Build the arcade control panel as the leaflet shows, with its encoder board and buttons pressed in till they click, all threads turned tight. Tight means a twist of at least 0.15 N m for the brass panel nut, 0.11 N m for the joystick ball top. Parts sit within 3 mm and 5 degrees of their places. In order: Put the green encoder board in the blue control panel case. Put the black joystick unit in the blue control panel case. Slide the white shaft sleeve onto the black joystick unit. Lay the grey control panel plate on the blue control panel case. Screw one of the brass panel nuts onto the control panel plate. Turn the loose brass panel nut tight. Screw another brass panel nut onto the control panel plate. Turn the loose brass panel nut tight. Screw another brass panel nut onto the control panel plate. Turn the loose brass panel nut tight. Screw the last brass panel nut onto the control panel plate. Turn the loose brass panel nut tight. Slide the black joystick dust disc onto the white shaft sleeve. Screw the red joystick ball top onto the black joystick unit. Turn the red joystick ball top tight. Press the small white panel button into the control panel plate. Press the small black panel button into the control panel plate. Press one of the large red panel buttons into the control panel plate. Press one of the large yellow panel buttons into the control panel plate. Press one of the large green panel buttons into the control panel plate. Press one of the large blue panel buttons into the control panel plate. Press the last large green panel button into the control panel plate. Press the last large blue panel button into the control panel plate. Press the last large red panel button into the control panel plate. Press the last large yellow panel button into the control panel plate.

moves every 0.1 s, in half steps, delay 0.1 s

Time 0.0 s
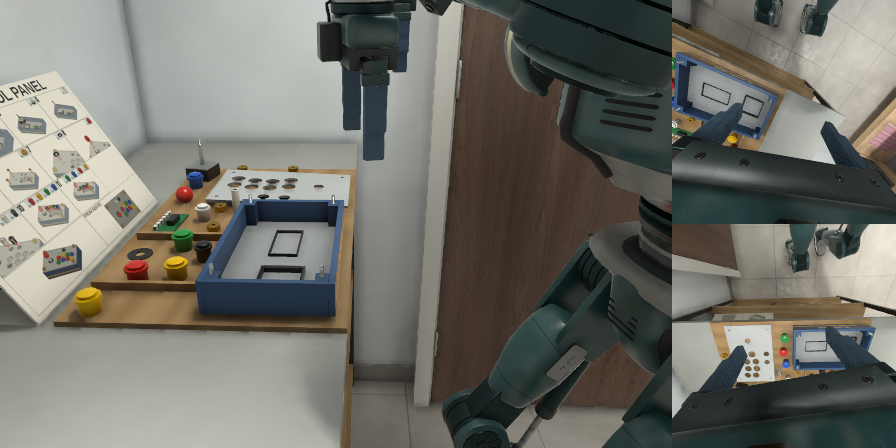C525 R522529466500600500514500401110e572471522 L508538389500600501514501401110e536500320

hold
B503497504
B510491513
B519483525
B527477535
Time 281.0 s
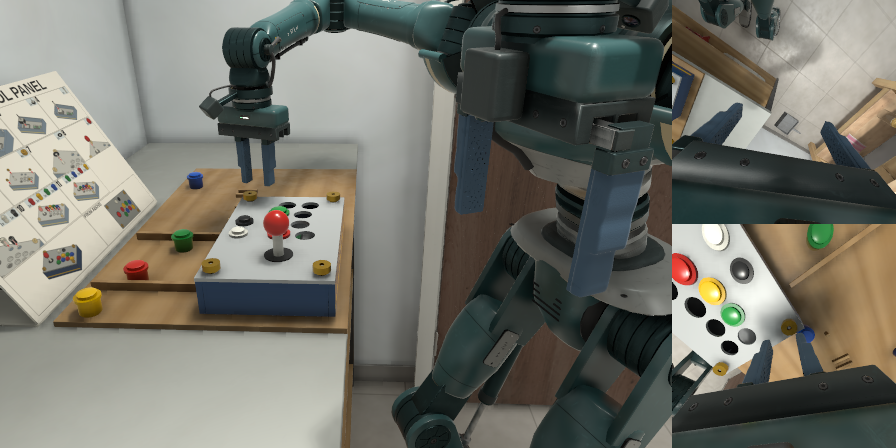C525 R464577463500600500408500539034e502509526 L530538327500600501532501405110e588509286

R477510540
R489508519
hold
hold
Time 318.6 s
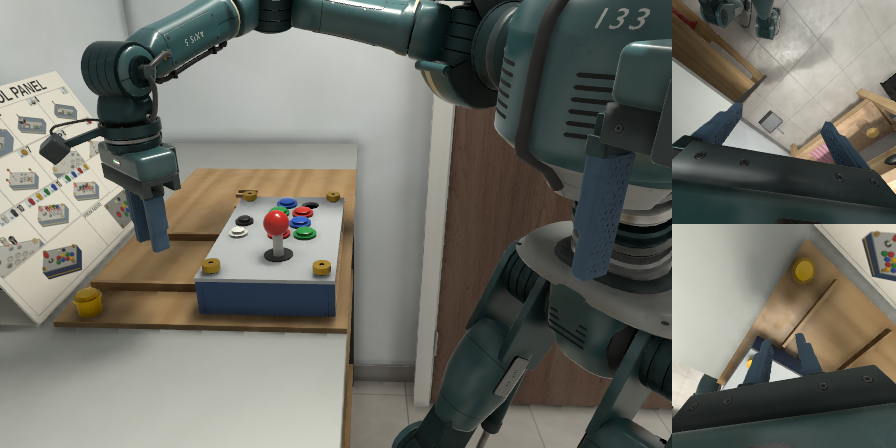C525 R435578399500600502429499571033e474506458 L544538303499600500544501410110e607509271

R413536480499504502500
R432528484499504502500
R455518488
R477508494
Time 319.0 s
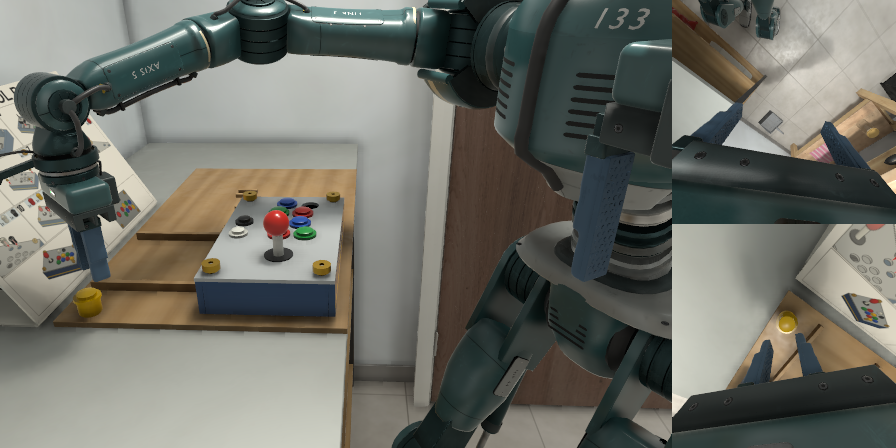C525 R419585395500600501432499573033e473514443 L544538303500600501544501410110e607509271

hold
R498500499
hold
R500502500
R500512500
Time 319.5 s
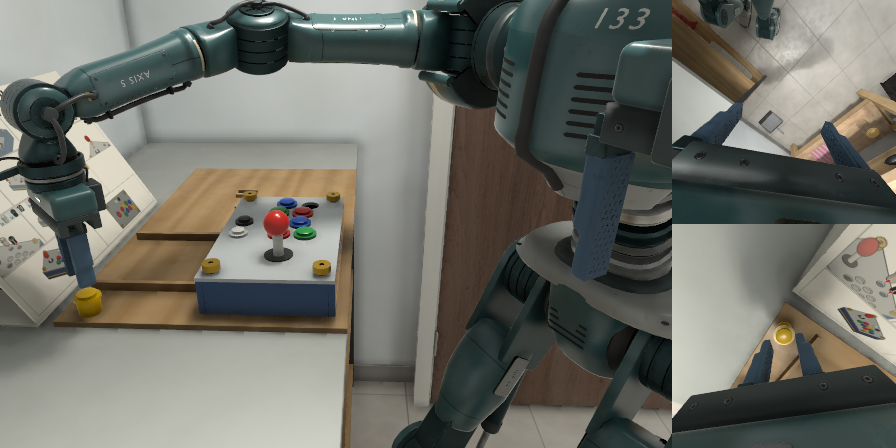C525 R417586395500600501431499573033e473515442 L544538303500600501544501410110e607509271

R499524502
R502530501
R502528501
R500516500500502500500
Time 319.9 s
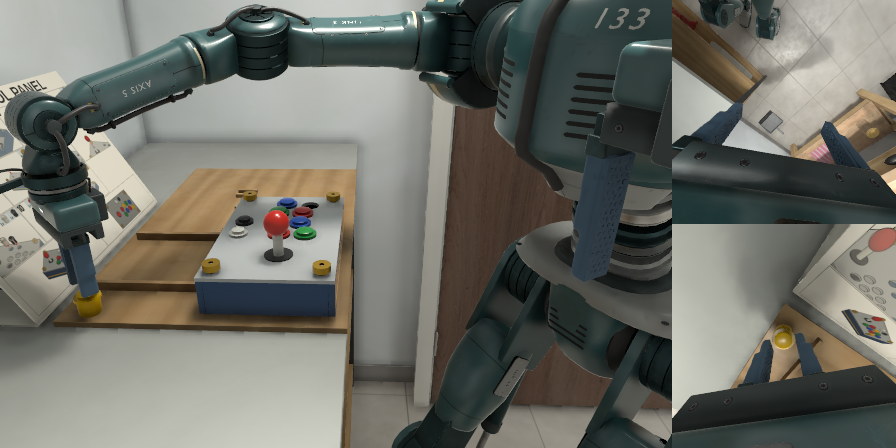C525 R417591395500600501431499573033e473518442 L544538303500600501544501410110e607509271

hold
hold
R501500498500500500467
hold
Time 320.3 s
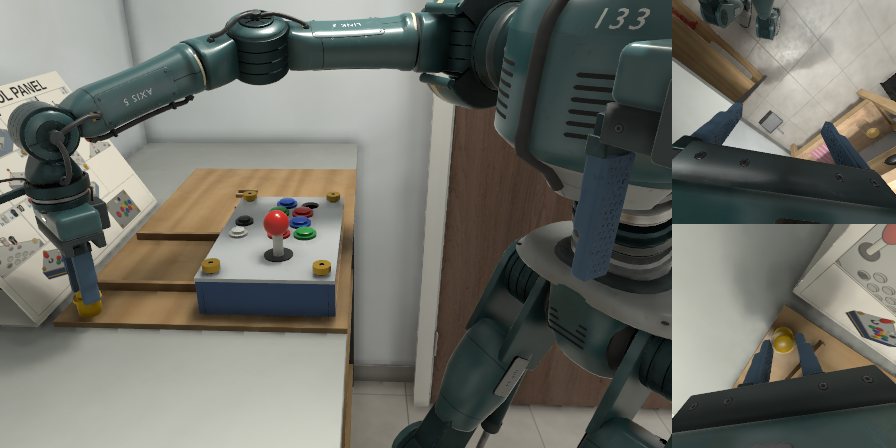C525 R417592395500600501432499573032e473518441 L544538303500600501544501410110e607509271

R500500500
hold
hold
hold
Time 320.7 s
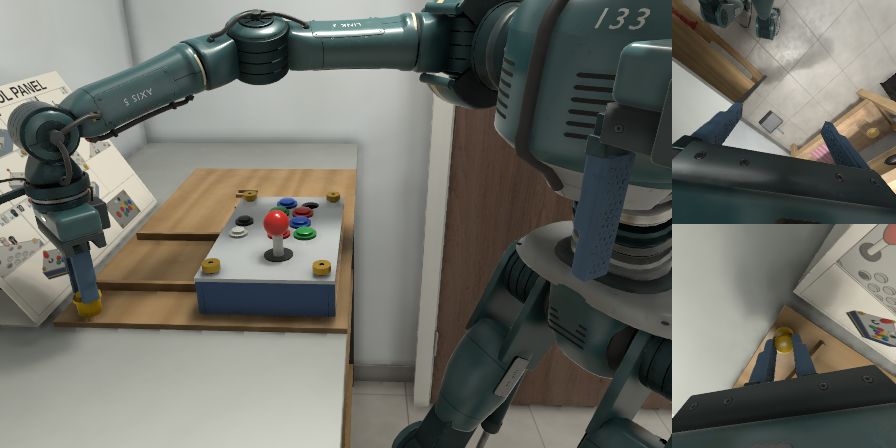C525 R417592395500600501432499573023e473518441 L544538303500600501544501410110e607509271

R500490500
R505478504
R523462517
R545452536
R564454552500502500500
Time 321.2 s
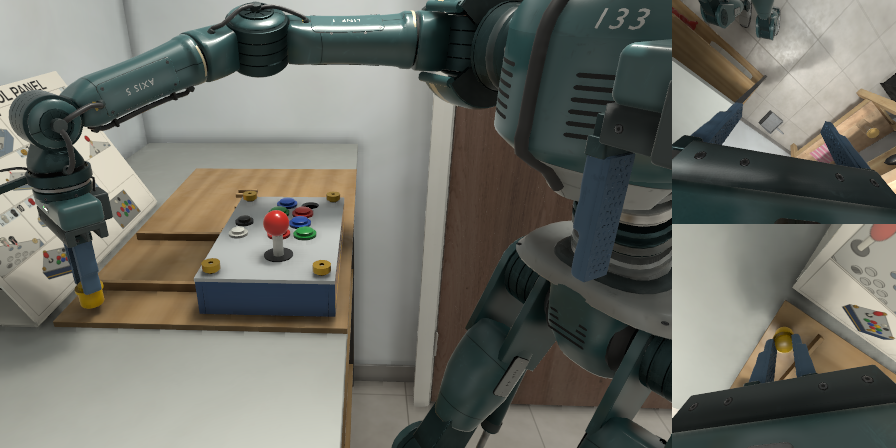C525 R420586397499600501432498573023e473512451 L544538303500600501544501410110e607509271

R576464559501504498500e517452602
R582468562
R581468564501502498500
R583468564501504498500
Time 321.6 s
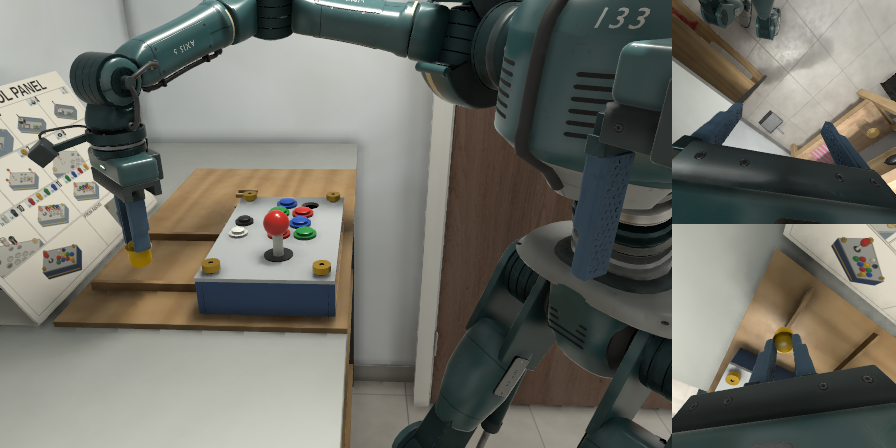C525 R436578410499600501433499575023e478503473 L544538303500600501544501410110e607509271

R581470564
R581474564501502498500
R583480564501502498500
R584486567501504498500e553514582
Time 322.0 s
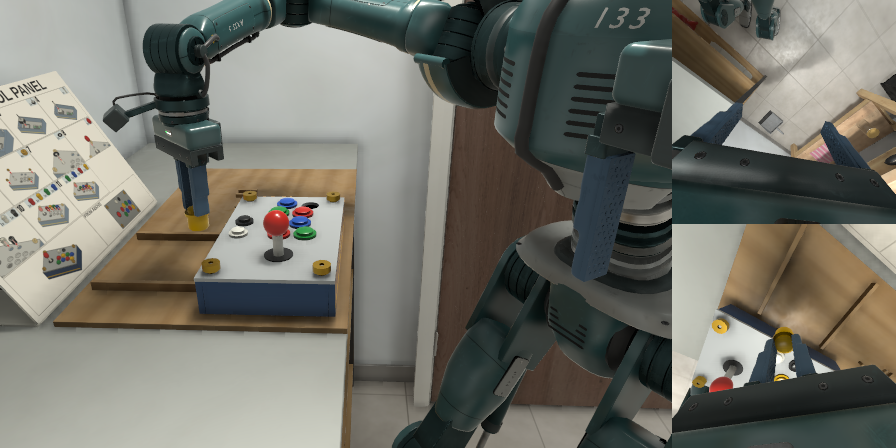C525 R454572423499600501435499576023e487503492 L544538303500600501544501410110e607509271

R584492567501504498500e558520580
R584494565e562530575
R584494565501502498500e569540574
R584494567501504498500
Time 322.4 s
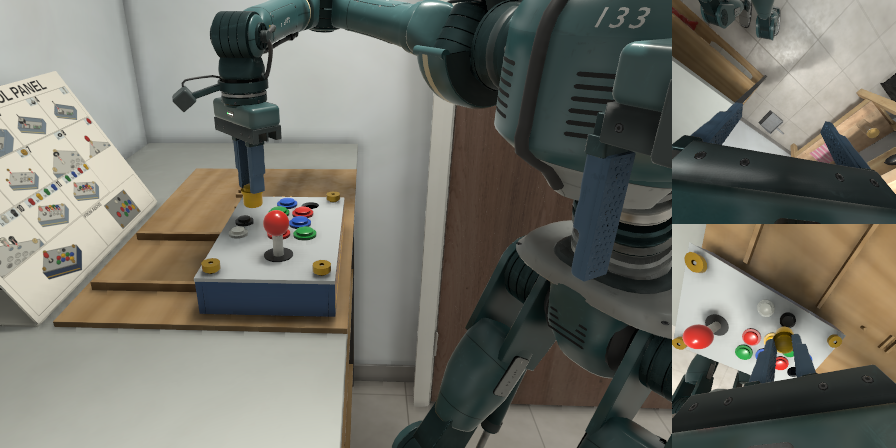C525 R472569437500600500437500578023e501510509 L544538303500600501544501410110e607509271

R579496563
R560510547503502499500
R539524531503502499500
R518528517
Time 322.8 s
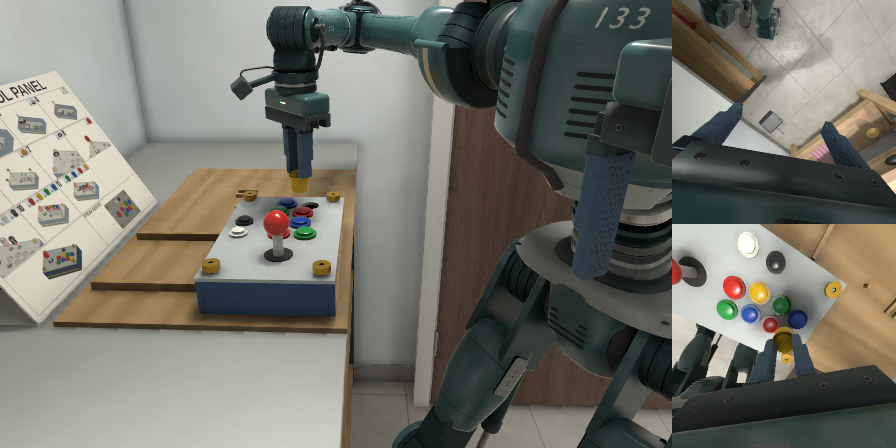C525 R487570448500600500438500579023e514520519 L544538303499600501544501410110e607509271

R506526507
R499516502
hold
hold
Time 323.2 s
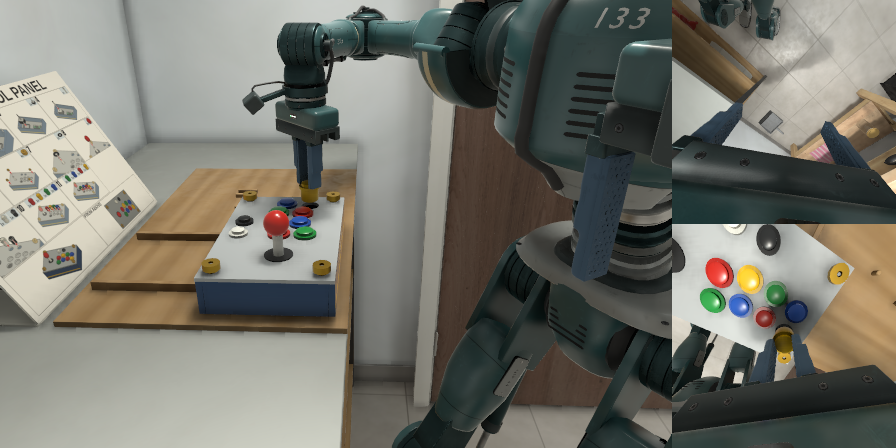C525 R488574450500600501439500579023e516521519 L544538303500600501544501410110e607509271

R500500500
R500502500
R501506498
R501512498
R500520500
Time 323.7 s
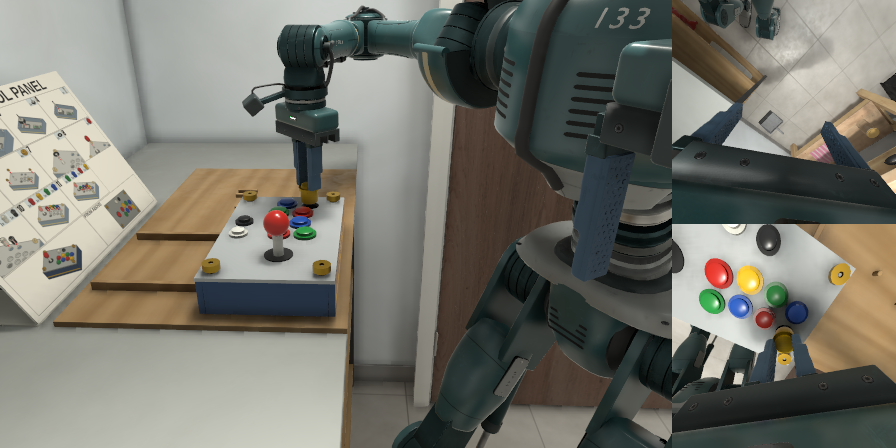C525 R489576450500600501439500579023e515521519 L544538303500600501544501410110e607509271

R500526500
R500518500
hold
hold
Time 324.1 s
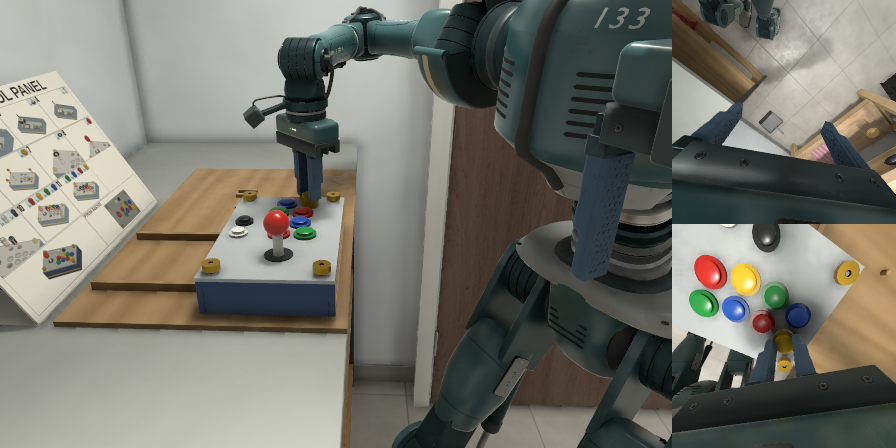C525 R489579450500600501439499579023e515521519 L544538303500600501544501410110e607509271

hold
R500508500
R500518500
R498524499
R500522500
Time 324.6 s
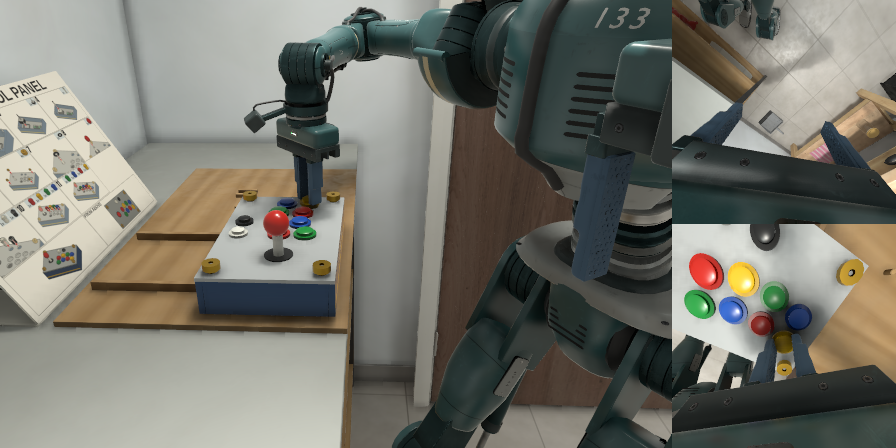C525 R489582450501600501439500579023e515521519 L544538303499600501544501410110e607509271

R498524499
R498530499
R498532499
hold
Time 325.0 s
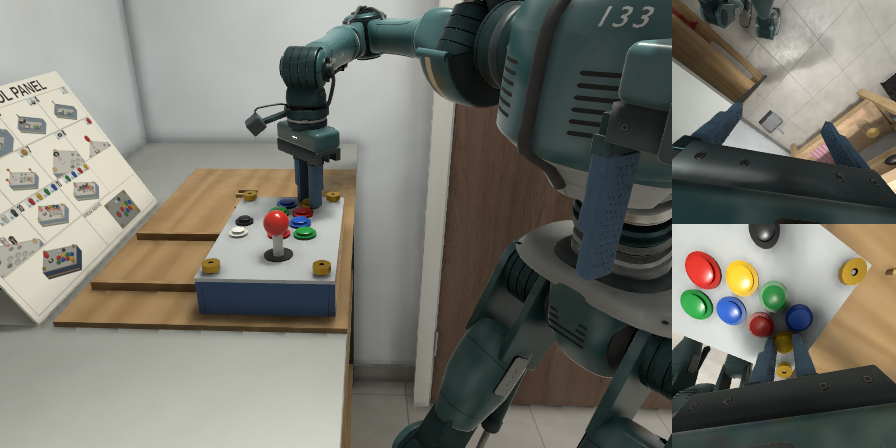C525 R489582450500600501438499579023e515521519 L545538303499600501544501410110e607509271

R498524499
R498514499
R498504499
R498496499
R498494499
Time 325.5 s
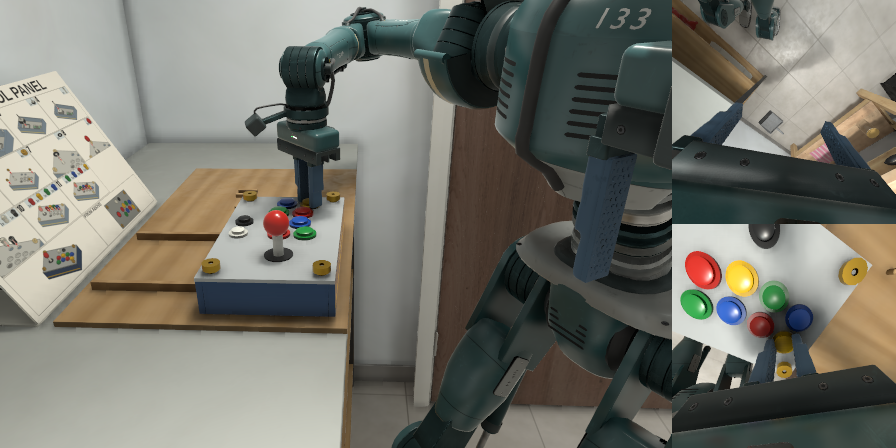C525 R489582450500600501438499579024e515522519 L544538303500600501544501410110e607509271

hold
hold
hold
R498494499500500500510
R498494499500500500506
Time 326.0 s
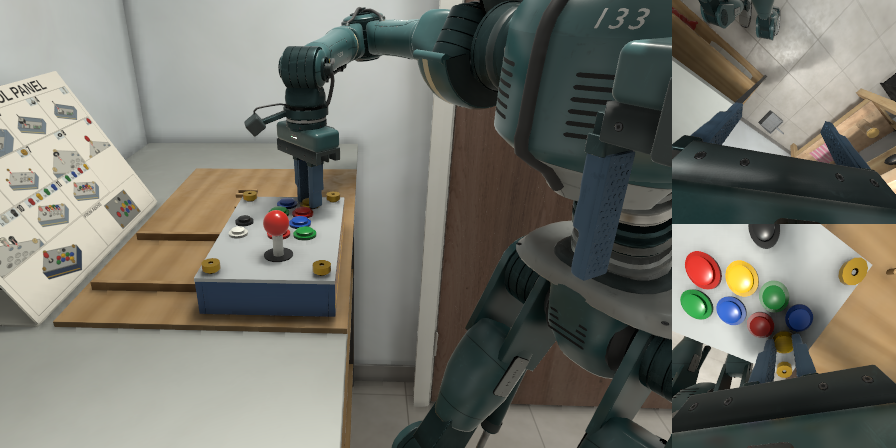C525 R489582450500600501438499579025e515521519 L544538303500600501544501410110e607509271

hold
hold
hold
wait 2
R500480500
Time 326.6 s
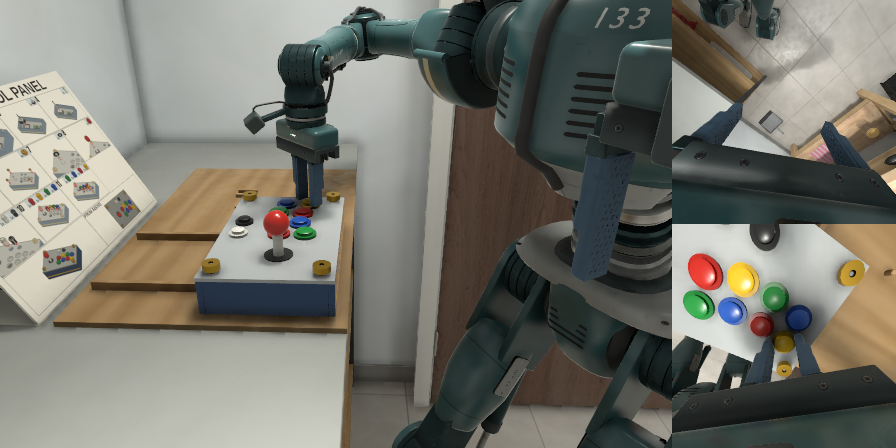C525 R489582450500600501439499579030e515521519 L544538303500600501544501410110e607509271

R500458500500500500540
R498432508
R495416520
R490422546
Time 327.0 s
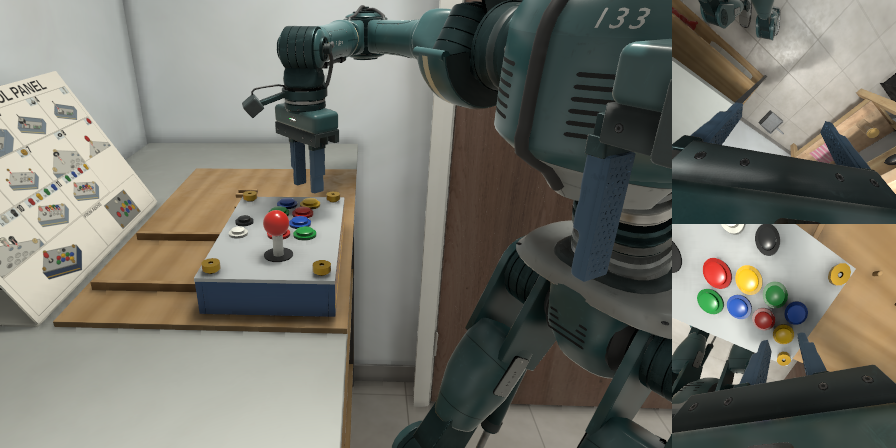C525 R488570451500600501439499579047e517522520 L544538303500600501544501410110e607509271

R483440571
R480456587
R481466588e555520519
R484476572e541506512
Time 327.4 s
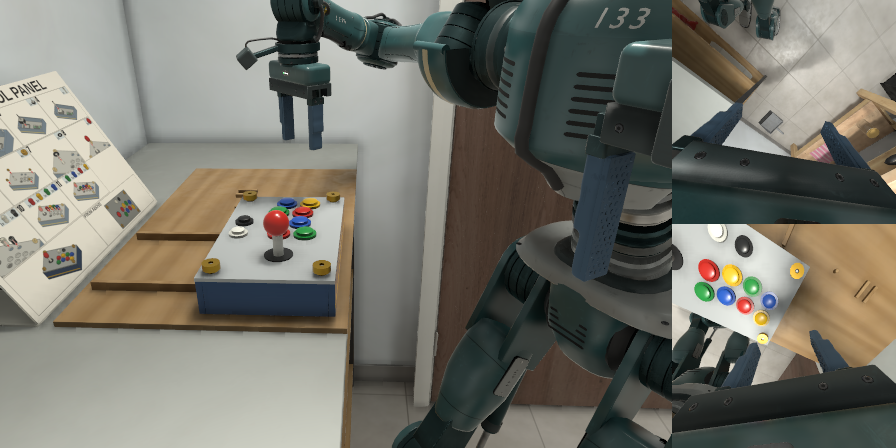C525 R484558466500600500439500579070e528527524 L544538303500600501544501410110e607509271

R488486550e525494507
R493494525
hold
hold
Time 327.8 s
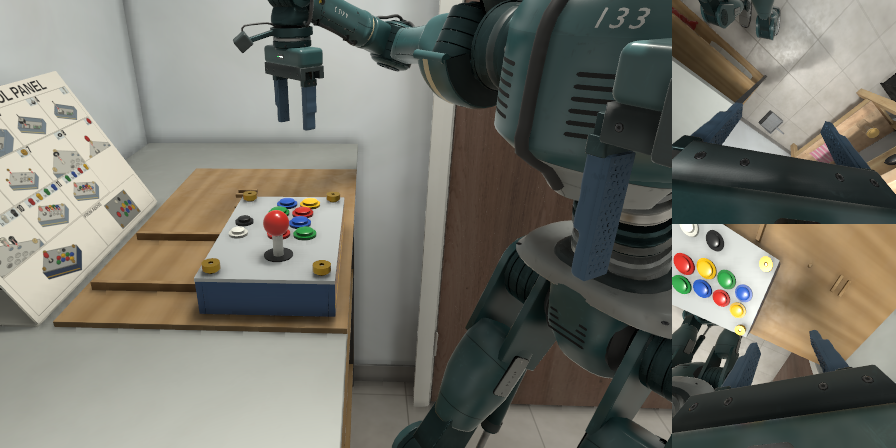C525 R482555475501600501439500579070e531527525 L544538303499600501544501410110e607509271

hold
hold
hold
hold
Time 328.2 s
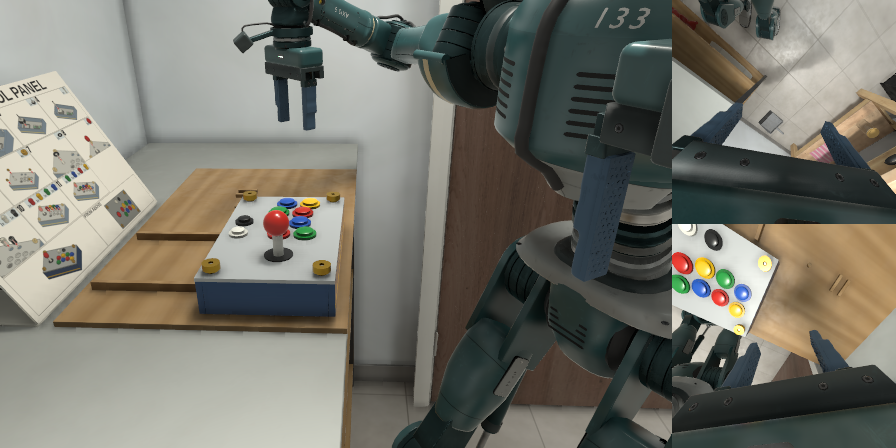C525 R482555475501600501439499579070e531527525 L544538303500600501544501410110e607509271

hold
hold
hold
